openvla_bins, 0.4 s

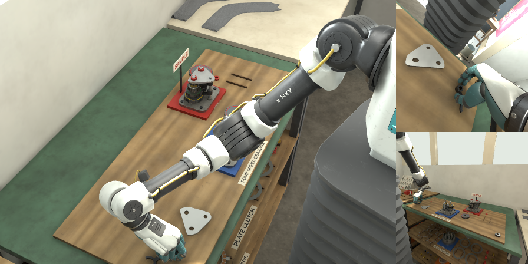R -79 303 1179, 0 71 71, 95 22 -22, 28, tips 15 26 124, 23 68 125, 6 70 125, -10 41 65, -21 39 59. Camera 1074, 1 -71 -70

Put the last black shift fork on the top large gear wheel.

128 128 128 128 128 128 63 128 131 128 128 125 128 128 124 128 128 128 128 128 128 128
